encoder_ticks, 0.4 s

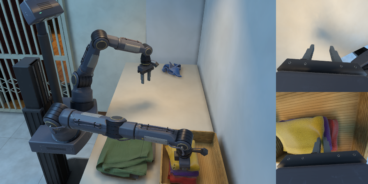R joints 13 81 48 2 -55 90 -12, 714 -318 80, 11 21 -97, -1 -98 -21, 8. L joints -42 41 -74 89 23 69 -70, 480 296 212, 0 0 -100, -64 -77 0, 50. Torso joints 484. Base. Camera 582 -1101 973, -10 85 -52, 99 10 -1
2196,2967,2595,2069,1428,3075,1911,8,1567,2517,1204,3059,2305,2838,1246,50,484,0,0,2048

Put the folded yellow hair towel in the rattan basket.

2304,2883,2647,2351,1374,2981,2033,21,1567,2517,1204,3059,2305,2838,1246,50,484,0,0,2048
